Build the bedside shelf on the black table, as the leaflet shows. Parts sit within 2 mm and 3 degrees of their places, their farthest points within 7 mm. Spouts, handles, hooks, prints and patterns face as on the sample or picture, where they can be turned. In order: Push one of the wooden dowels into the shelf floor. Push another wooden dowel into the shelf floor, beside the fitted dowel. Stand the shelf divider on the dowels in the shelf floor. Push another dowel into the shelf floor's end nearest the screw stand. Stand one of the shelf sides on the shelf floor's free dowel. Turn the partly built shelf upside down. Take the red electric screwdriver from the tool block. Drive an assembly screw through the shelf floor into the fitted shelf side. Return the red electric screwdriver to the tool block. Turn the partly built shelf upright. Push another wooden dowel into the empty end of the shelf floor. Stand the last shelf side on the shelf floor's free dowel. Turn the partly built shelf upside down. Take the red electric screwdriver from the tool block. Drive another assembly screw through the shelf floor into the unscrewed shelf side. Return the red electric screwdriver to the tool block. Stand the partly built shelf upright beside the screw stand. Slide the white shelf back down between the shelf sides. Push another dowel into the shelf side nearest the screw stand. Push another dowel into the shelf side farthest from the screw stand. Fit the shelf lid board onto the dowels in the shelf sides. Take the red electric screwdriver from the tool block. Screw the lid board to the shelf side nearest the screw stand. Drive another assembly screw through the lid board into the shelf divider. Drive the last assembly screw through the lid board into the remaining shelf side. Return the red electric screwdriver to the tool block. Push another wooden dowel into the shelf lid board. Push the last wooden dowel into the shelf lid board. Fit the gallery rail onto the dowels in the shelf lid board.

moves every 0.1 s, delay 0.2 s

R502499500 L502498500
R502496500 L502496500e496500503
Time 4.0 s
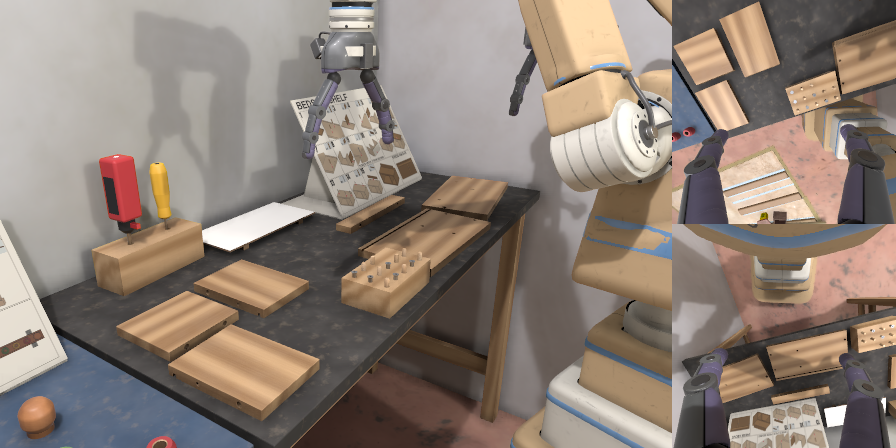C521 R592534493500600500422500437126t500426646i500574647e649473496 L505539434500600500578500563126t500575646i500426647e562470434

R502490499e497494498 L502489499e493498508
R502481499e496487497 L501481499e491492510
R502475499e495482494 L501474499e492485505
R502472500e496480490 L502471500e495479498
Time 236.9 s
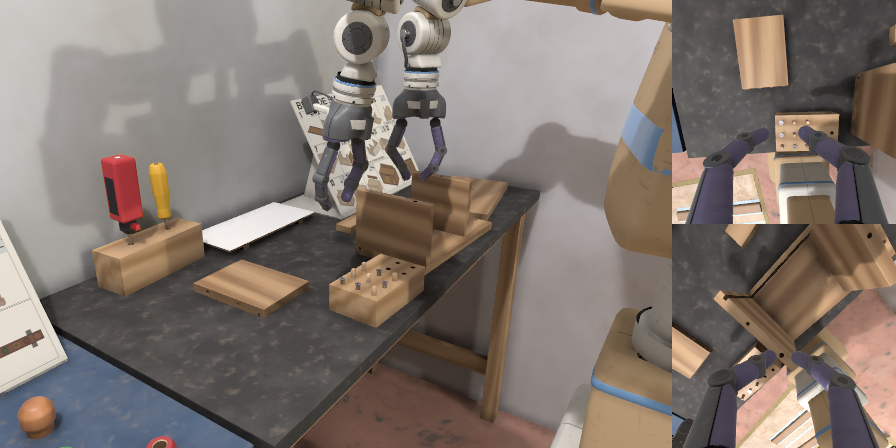C521 R530562471500600500599500511017t500483646i500516647e579475477 L495562432486599510559500581033t500525646i500475646e504481371

B502546506
B502537504
B501526503
B500513502
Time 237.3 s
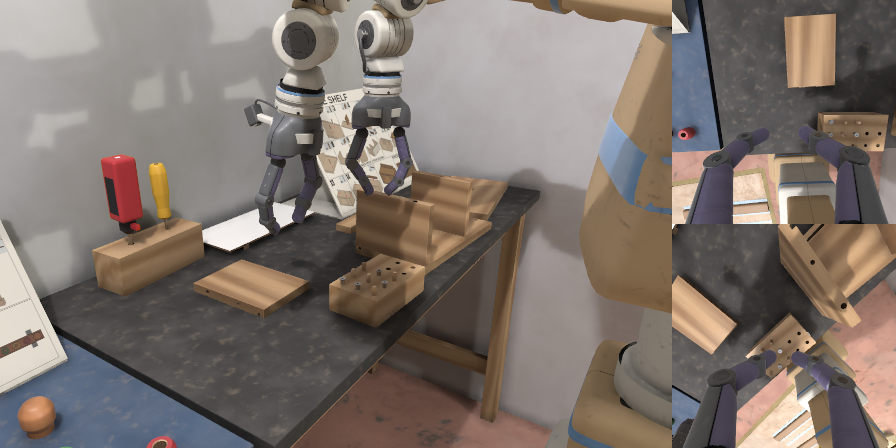C521 R515562452500600500599500513017t500483646i500516647e565475460 L480562412486599510557500582033t500525646i500475646e492481353

hold
hold
hold
hold
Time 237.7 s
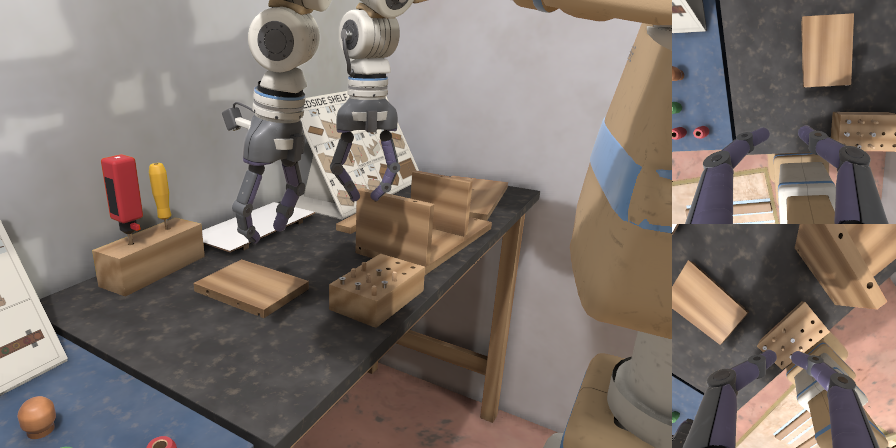C521 R512562448500600500599500514017t500483646i500516647e563475457 L478562408486599510557500582033t500525646i500475646e491481350

hold
hold
hold
R502500499
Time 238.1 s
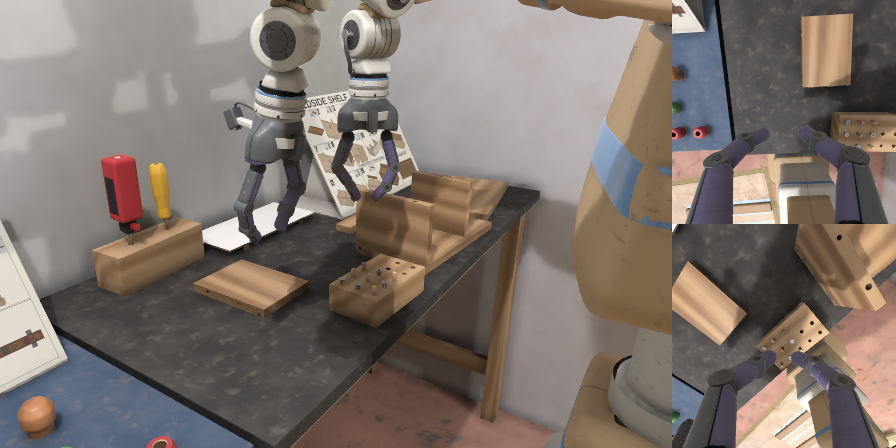C521 R512562448500600500599500514017t500483646i500516647e563475457 L477562408486599510557500583033t500525646i500475646e490481350

R501506499
R501513499
R501523498
R501531497
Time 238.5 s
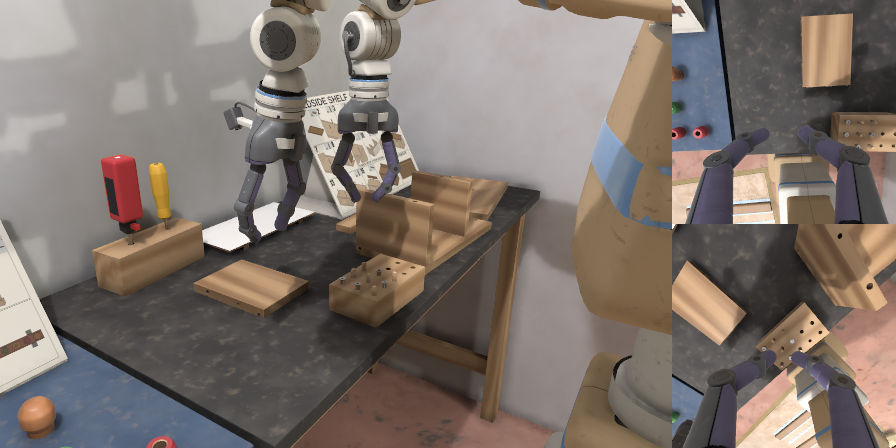C521 R512565448500600500599500513017t500483646i500516647e562477457 L478562408486599509557500582033t500525646i500475646e490481350

R500533497
R500527498
R501518499
R501508499
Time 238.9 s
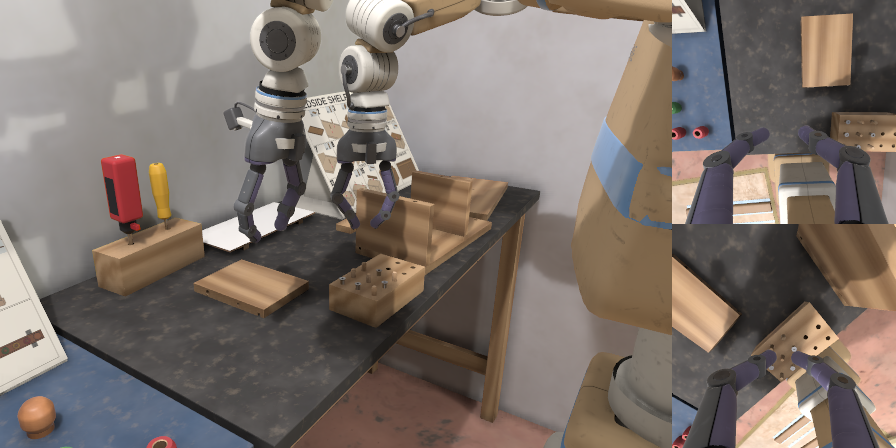C521 R511577447500600500599500513017t500483646i500516647e560486456 L478562408486599509557500582033t500525646i500475646e490481350

hold
hold
hold
hold
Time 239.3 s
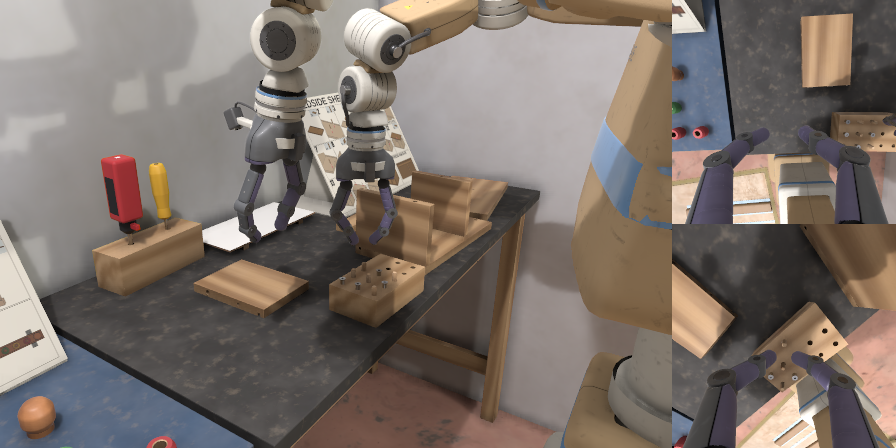C521 R511581447500600500599500514017t500483646i500516647e560487456 L478562408486599510557500582033t500525646i500475646e490481350

R502503499
R502507499
R502513498
R502516498
R502517498
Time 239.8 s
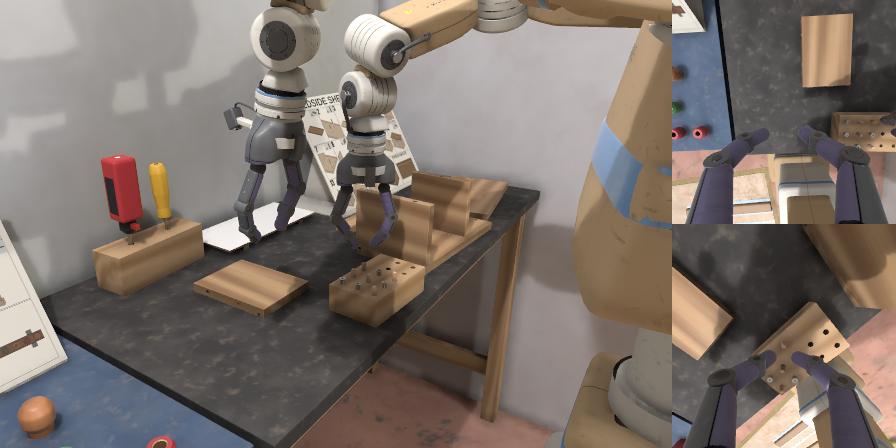C521 R511585447500600500599500513017t500483646i500516647e559490455 L478562408486599509557500583033t500525646i500475646e490481350

R502515499
R502511499
R501505499t500505500i500495500
R501502499
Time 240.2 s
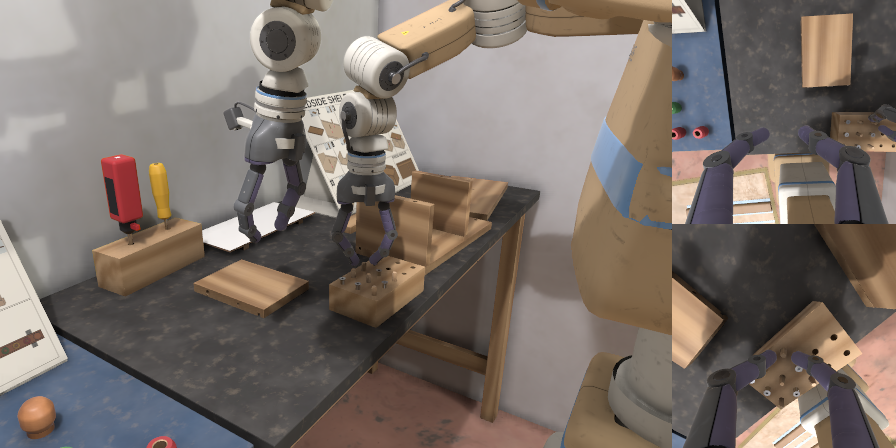C521 R511591447500600500599500514017t500483646i500516647e559494454 L478562408486599509557500582033t500525646i500475646e490481350

R502500499t500505500i500494500
Rt500503499i500495498
Rt500506497i500490496
Rt500510495i500485493
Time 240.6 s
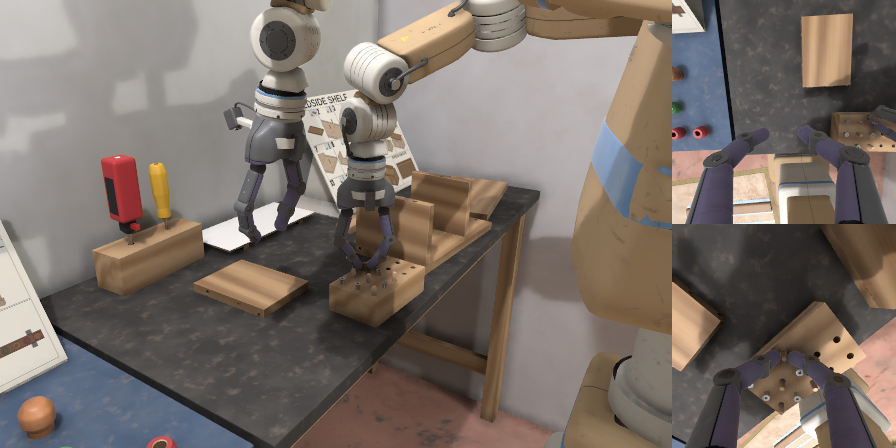C521 R512592447500600500599500514006t500488646i500511647e559495454 L478562408486599510557500582033t500525646i500475646e490481350

Rt500511495i500485493
Rt500510496
Ri500486494
hold
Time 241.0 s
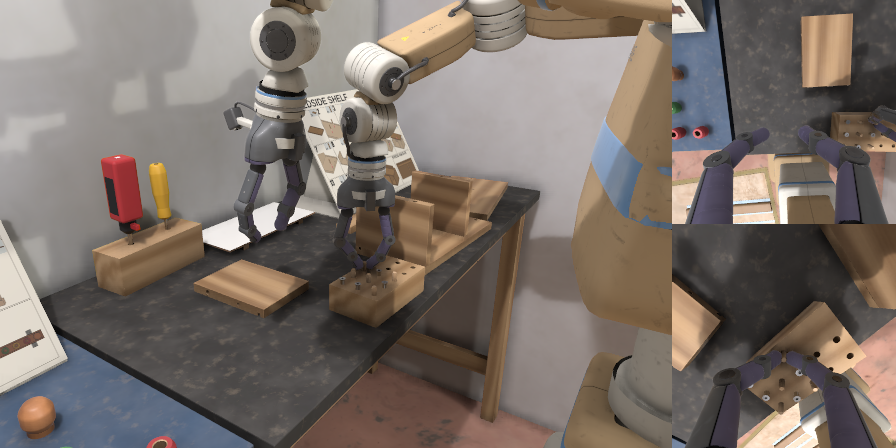C521 R512592447500600500599500514003t500490645i500509646e559495454 L478562408486599509557500582033t500525646i500475646e490481350

hold
hold
R501496499
R501493500
R502487501
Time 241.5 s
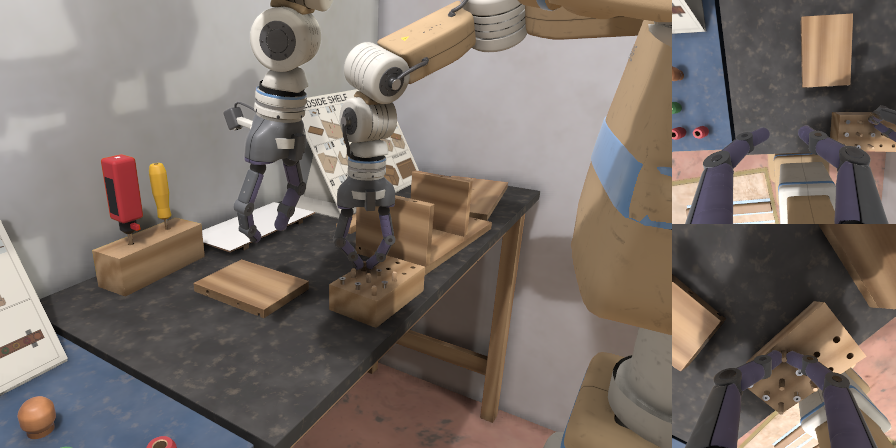C521 R511592447500600500599500514003t500490645i500509646e559495454 L478562408486599509557500582033t500525646i500475646e490481350

R505482502
R509474507
R514468514
R521462522
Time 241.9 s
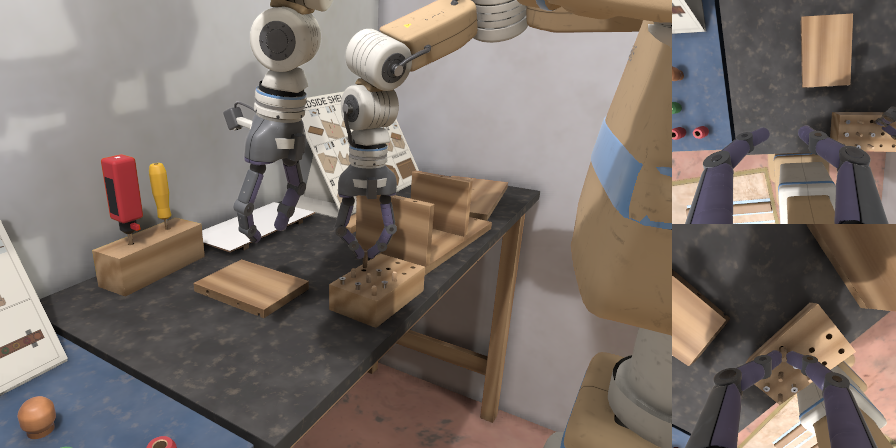C521 R513583449500600500599500513003t500490645i500509646e561490458 L477562408486599510557500582033t500525646i500475646e490481350

R526460527
R529459531
R531459533
R533465535
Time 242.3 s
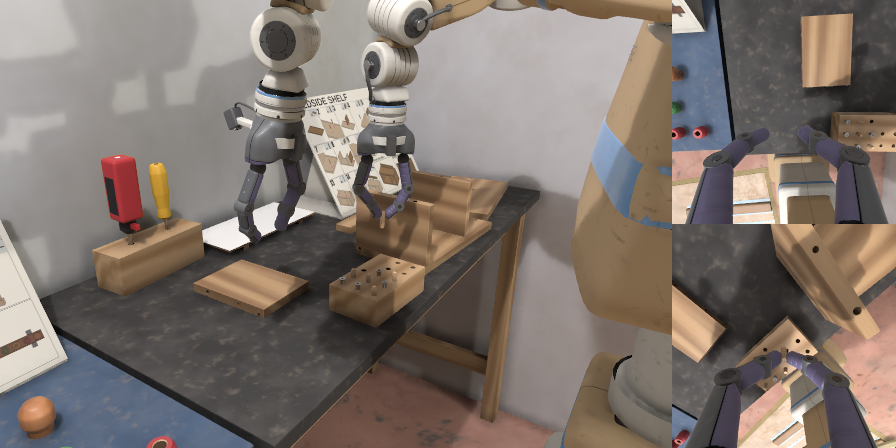C521 R522569459499600500599501513003t500490645i500509646e572478470 L478562408486599509557500582033t500525646i500475646e490481350

R535472538
R537482541
R539490542e535493517
R541496544
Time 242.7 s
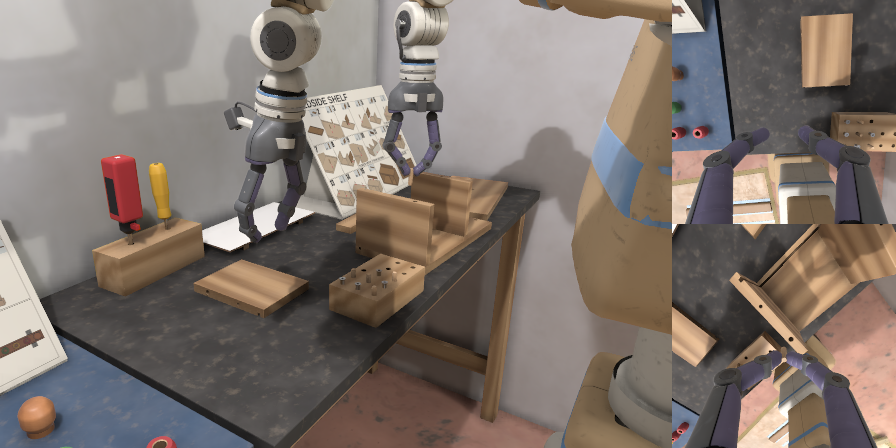C521 R536557476499600500599501514003t500490645i500509646e588471480 L478562408486599509557500582033t500525646i500475646e490481350

R541499545
R541500545
R540501544
R538506542
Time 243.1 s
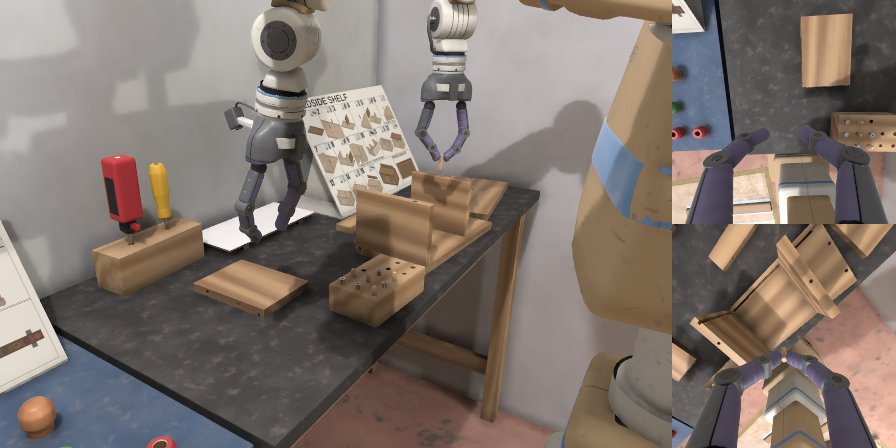C521 R555557498499600499599501514003t500490645i500509646e604470486 L478562408486599509557500582033t500525646i500475646e490481350

R536512540
R532521535
R529531531
R524541526e502530506
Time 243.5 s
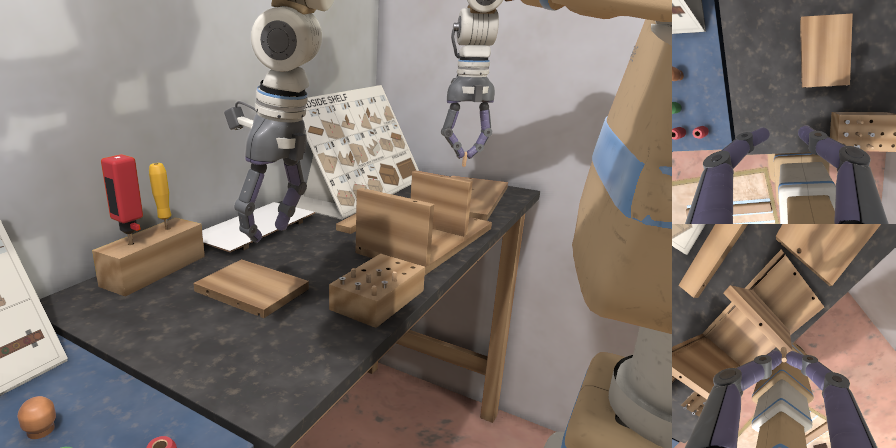C521 R568563513500600499599501514003t500490645i500509646e614475490 L478562408486599509557500582033t500525646i500475646e490481350

R521547522e500536506
R517546518e495535504
R514541514e492529501
R508530509e491522498
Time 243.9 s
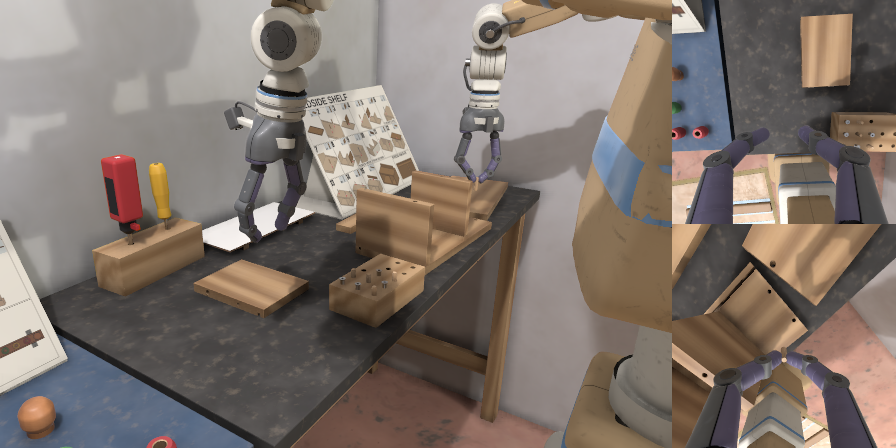C521 R577582523500600499599500513003t500490645i500509646e615488492 L478562408486599509557500582033t500525646i500475646e490481350

R504520505
R502510501
R501504499
hold
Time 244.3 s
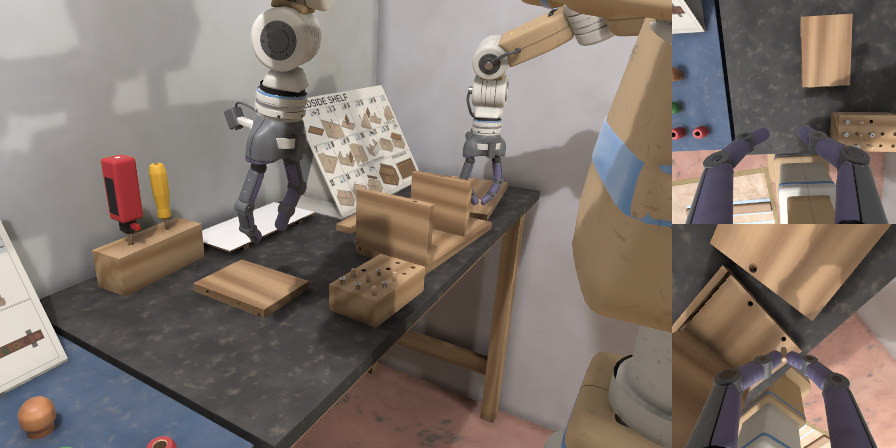C521 R580592527500600499599500514003t500490645i500509646e613494491 L478562408486599509557500582033t500525646i500475646e490481350

hold
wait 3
R499497497
hold
hold
